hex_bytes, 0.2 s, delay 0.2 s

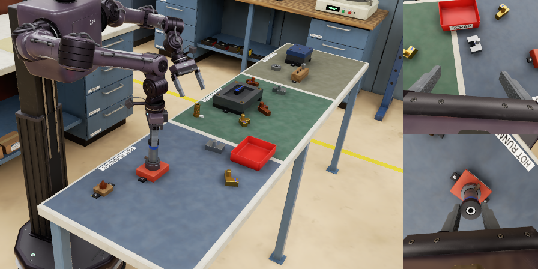R -104 823 1368, 0 100 0, -23 0 97, 37. L 25 764 1690, 45 79 -43, -69 0 -72, 110. Base. Camera 964, 4 50 87, 100 -8 0

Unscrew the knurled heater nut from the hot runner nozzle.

8007FB80081680D2DEFFD800800800800800800000800800800
